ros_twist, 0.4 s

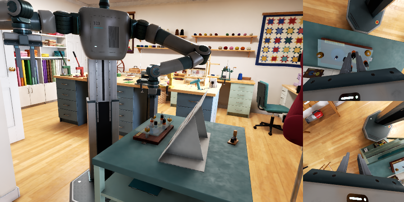R 403 -379 337, 0 0 -100, -20 98 0, 33. L 362 220 95, 0 0 -100, -90 43 0, 16. Base. Camera 1350 -190 442, -90 37 -24, 37 93 4

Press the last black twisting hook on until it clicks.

right_twist: {linear: {x: 0.000, y: 0.000, z: 0.000}, angular: {x: 0.00, y: 0.00, z: 0.00}}
right_gripper: {position: 0.033}
left_twist: {linear: {x: -0.002, y: 0.000, z: -0.019}, angular: {x: 0.00, y: 0.00, z: 0.00}}
left_gripper: {position: 0.000}
cmd_vel: {linear: {x: 0.000, y: 0.000}, angular: {z: 0.000}}
